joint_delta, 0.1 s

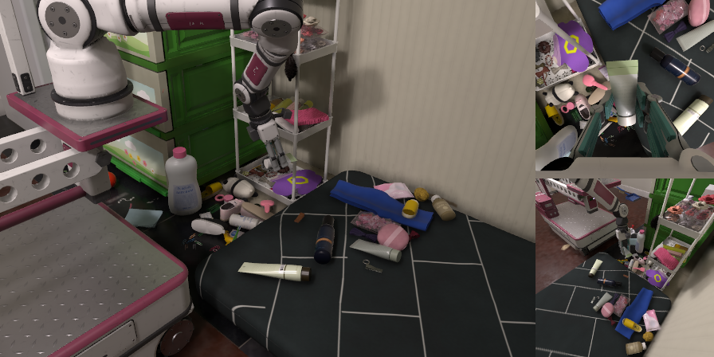R joints 54 83 43 116 47 -48 109, 822 -124 294, 29 -12 -95, -42 -91 -2, 34. Torso joints 66. Camera -72 -938 973, 62 59 -52, 69 -73 0

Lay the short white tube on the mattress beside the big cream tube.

R544504474483500527487491
